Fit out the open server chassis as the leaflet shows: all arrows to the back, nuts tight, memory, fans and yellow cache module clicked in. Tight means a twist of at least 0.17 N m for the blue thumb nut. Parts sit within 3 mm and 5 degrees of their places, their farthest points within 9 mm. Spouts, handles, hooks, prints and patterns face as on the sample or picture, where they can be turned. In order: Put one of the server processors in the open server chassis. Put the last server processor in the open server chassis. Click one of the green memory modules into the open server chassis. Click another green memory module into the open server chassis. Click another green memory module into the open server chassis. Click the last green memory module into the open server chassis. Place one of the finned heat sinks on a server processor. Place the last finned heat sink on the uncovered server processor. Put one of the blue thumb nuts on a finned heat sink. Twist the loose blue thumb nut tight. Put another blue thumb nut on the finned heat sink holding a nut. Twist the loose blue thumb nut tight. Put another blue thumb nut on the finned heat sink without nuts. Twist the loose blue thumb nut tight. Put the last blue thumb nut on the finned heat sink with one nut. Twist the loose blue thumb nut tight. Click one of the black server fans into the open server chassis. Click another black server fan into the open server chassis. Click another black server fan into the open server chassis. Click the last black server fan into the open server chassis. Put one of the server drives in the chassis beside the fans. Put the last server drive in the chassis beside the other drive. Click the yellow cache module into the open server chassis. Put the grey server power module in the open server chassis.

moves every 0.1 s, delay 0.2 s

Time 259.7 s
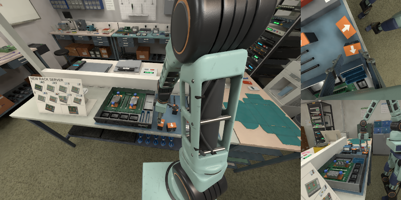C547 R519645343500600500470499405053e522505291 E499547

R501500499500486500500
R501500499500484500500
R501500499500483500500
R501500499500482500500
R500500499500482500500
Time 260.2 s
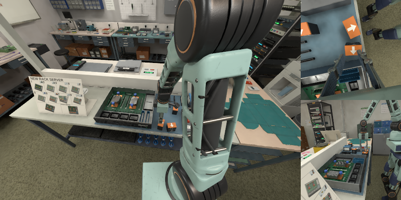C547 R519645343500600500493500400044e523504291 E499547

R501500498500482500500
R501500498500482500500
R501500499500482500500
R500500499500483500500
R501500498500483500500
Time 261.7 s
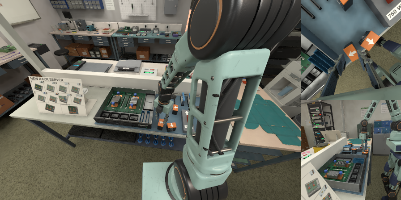C547 R521645341500600499581500442044e529503290 E499547

R500500499500488500500
R500500499500491500500
R500500500500493500500
R501500500500495500500
hold
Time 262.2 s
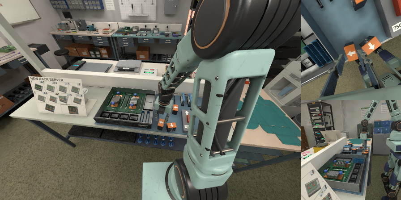C547 R521645340500600499593500464044e530503290 E499547

R500500499500499500500
hold
hold
R500506500
R500512500
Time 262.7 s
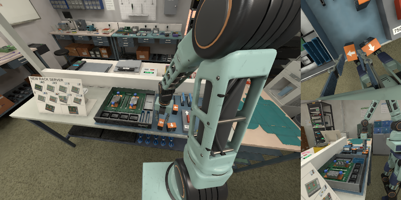C547 R521645340500600499595500469044e530503290 E499547

R500518500
R500520500
R500517500
R500511500
R500505500
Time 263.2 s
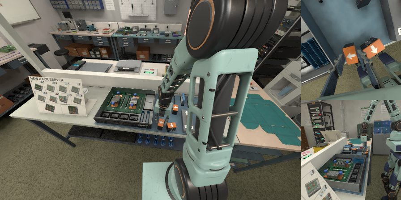C547 R521651340500600499595500469044e530506296 E499547

hold
hold
R500500500500500500482
hold
hold
hold
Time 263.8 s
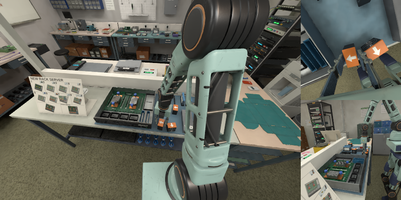C547 R521654340500600499595500469044e529508299 E499547

hold
hold
R500499500
R500494500
R499487500500501500500
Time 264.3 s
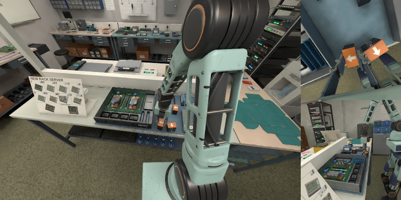C547 R521655340500600499595500469037e529508299 E499547

R495476501
R491467502500502500500
R485465503500505500500
R478469505500508500500
R471476507500511500500
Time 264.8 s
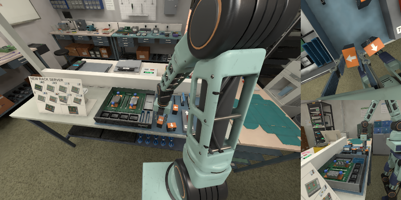C547 R519645340500600500594500467037e529504291 E499547

R465481508500513500500
R459485509500515500500
R454489510500517501500
R451495511500518501500
R450498511500519501500
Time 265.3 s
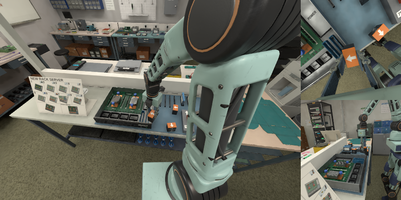C547 R503632344501600500585499447037e525502285 E499547

R450499512500519500500
R451500511501518500500
R451500511501518501500
R451500511501519501500
R451500511500519501500
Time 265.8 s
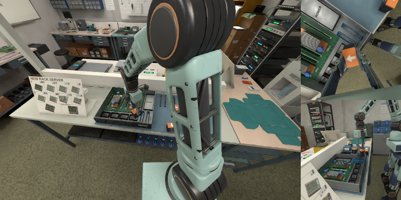C547 R476631351501600499562498422037e513507293 E499547

R451500511500518501500
R451500511501518501500
R451500510501518500500
R451501510501518500500
R451503511501518501500
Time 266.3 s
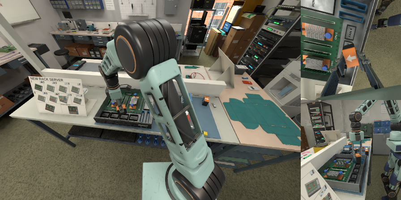C547 R449631357500600499531499405037e497517300 E499547

R452506511501519501500
R454510510501518501500
R459515509501514501500
R466519508500510501500
R477522506500506501500
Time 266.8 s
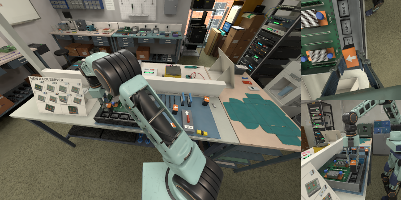C547 R423634363501600499496499400037e480533305 E499547

R486523504
R493518502501500501500
R498511500
hold
R500500500
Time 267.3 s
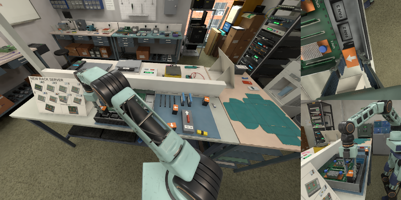C547 R412645366500600499486499401037e472548308 E499547

hold
hold
R501505501
R501510501
R501514501
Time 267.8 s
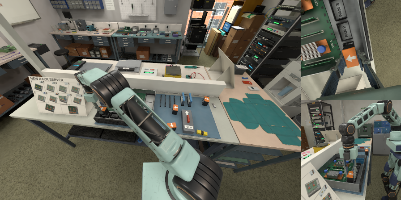C547 R412646366500600499486499401037e471548308 E499547

R500514501
R500515500
R500515500
R500515500e499508505
R500521500e499510505
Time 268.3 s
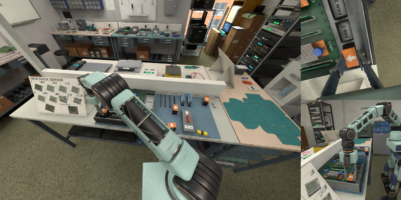C547 R412653366500600499486499401037e470552310 E499547

R500525500
R500529500
hold
hold
R500525500
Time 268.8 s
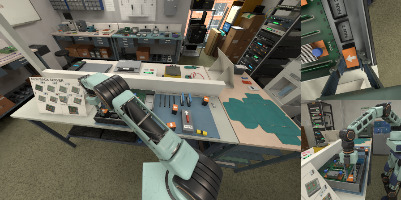C547 R410654368499600499486499401037e469554312 E499547

R500519500
R500513500
R500506500
R500501500
R500498500
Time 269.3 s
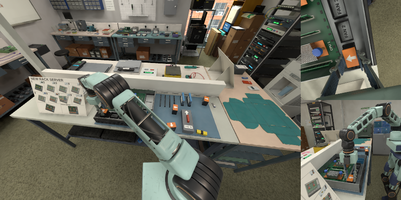C547 R411654367499600499486499401037e470553311 E499547

hold
R500497500
hold
hold
R500498500500500499510
R500498500500500499509
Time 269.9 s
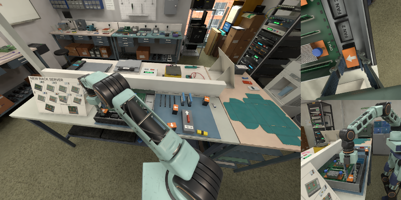C547 R412653366499600499486499401037e471551310 E499547

hold
hold
R501498499
R501492499500500500500
R503484500
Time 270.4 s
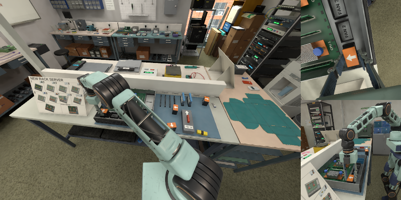C547 R412653367500600499486499401046e471552310 E499547

R507478501500499500500
R518477503500497500508
R532480505500495500500
R543485507500493500500
R549490507499491500500
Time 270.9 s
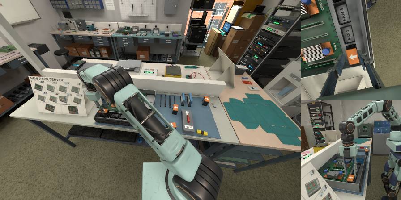C547 R417643367500600500490500401046e474545309 E499547

R551494508499490499500
R553497508500490499500
R553499508500490500500
R553499508500490500500
R553500509499490499500
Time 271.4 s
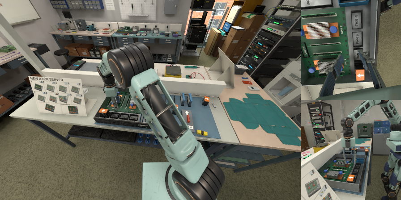C547 R444639371500600500507500400054e489529309 E499547

R553500508499490499500
R553500508500491499500
R554500508500491499500e529489504
R553500508500490500500
R553500509500490500500
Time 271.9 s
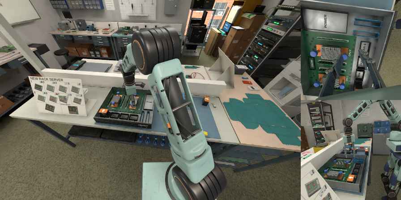C547 R473639375500600500525500403054e504520310 E499547

R553500508500490499500
R553500508500490499500
R553500508499490500500
R553500509499490500500
R553500509500490499500
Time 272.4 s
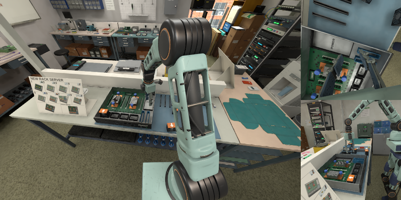C547 R502639379499600500543500410054e519517311 E499547

R552500508500491499500
R553500508500491500500
R553500508500490500500
R552500508500490499500
R552500508500490499500
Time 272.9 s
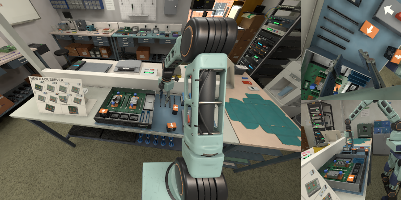C547 R531639383499600499559500419054e533517313 E499547

R553500509500490500500
R554500509500490500500
R553500508500490500500
R552500508501491499500
R553500508501491499500
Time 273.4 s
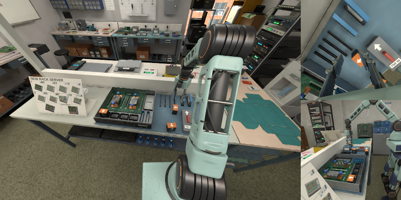C547 R560639388499600499574500432054e547520316 E499547

R552500508500490500500
R553500508500490500500e530517505
R552500509500490499500e529518504
R554500508501490499500
R553502508501490500500
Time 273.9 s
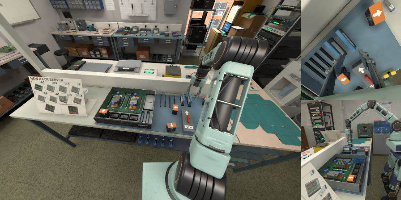C547 R589639392499600499585501447054e562527318 E499547

R552503508500491500500
R549505508500492499500
R541507507501494499500
R532509505
R522510504
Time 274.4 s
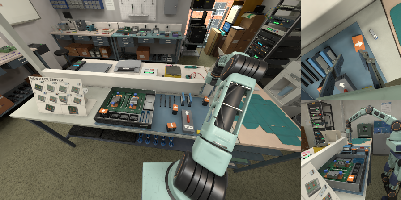C547 R616640396499600500593501462054e577542322 E499547

R511510502
R504506502
R501502501
hold
R500500500
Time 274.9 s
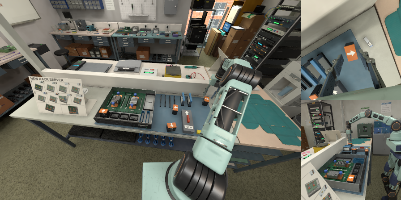C547 R625644397499600500593501463054e582551324 E499547

hold
R500503500
R500508499500499500500
R500515499
R500520500
R500520500
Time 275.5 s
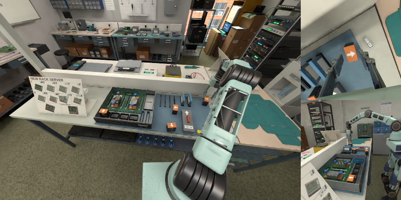C547 R625647397499600501593501464054e582551324 E499547

R500515500
R500508500
R500503500
hold
R500500500
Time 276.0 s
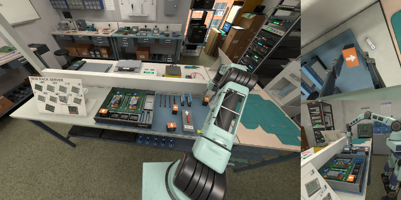C547 R625655397499600501593501464054e583555326 E499547

R500500500500500500472
hold
hold
hold
hold
hold
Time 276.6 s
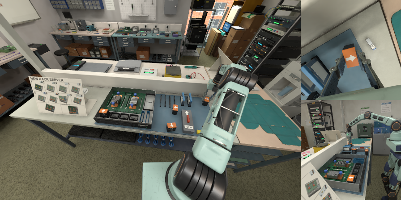C547 R625655397499600501593501464037e583555326 E499547

R500499500
R500494500
R499486500
R496474499
R491466499500498500500
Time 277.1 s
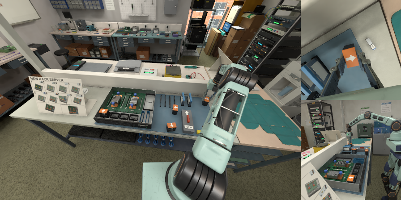C547 R625654397499600500593501464037e583555325 E499547

R485464497499497500500
R479467496499495500500
R473472495500493500500
R467477494500491501500
R460482492499489501500
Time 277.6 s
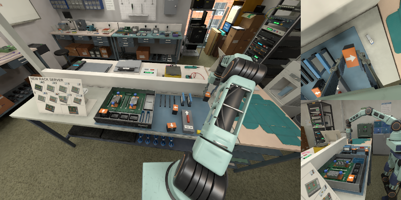C547 R619638396500600500595500468037e578543322 E499547

R456487492499488500500
R451492491500486500500
R449496490500486500500
R448499490499486501500
R446499491499485501500
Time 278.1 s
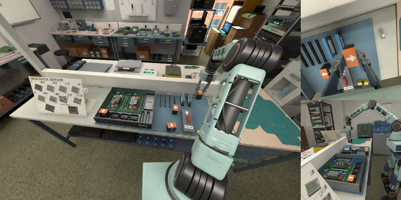C547 R596629392500600500599500489037e568527315 E499547

R447500491500485500500
R447499490500485500500e485488491
R447499490499485501500
R447500490499485501500
R446500490500485501500
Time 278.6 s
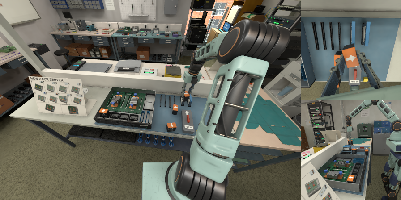C547 R567629387500600500599500517037e557518310 E499547

R445500490500485500500
R447499490500486500500
R448499491499486501500
R448499491499485501500
R447500490500485500500
